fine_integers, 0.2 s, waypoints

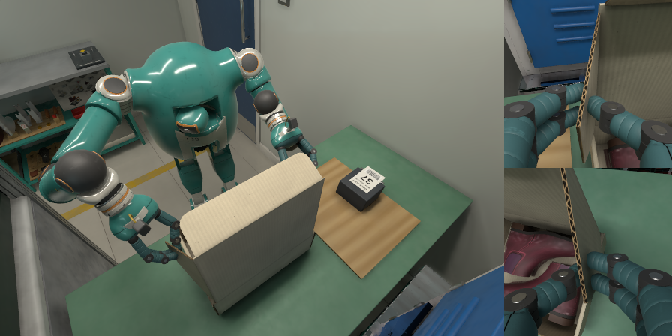R 615 -190 304, 39 34 -86, 46 -88 -14, 0, tips 0 -8 146, 12 6 146, -12 8 147. L 553 184 306, 92 6 -39, 4 -100 -7, 0, tips 0 7 144, 12 -8 146, -12 -9 145. Base. Camera 886 -110 808, -61 25 -75, 41 91 -3
61455,-18951,30395,-27379,-6188,-6891,0,0,-791,14566,1151,608,14565,-1152,823,14676,55290,18382,30568,-25526,114,-16917,0,0,657,14368,1151,-831,14582,-1152,-884,14523,0,0,0

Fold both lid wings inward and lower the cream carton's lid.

60158,-17166,30021,-26772,-3188,-7098,0,0,769,13710,1152,-223,14216,-1151,-572,14079,54652,16109,30182,-24979,-2314,-16824,0,0,-360,13838,1152,275,14095,-1151,165,14101,-1,-2,-1
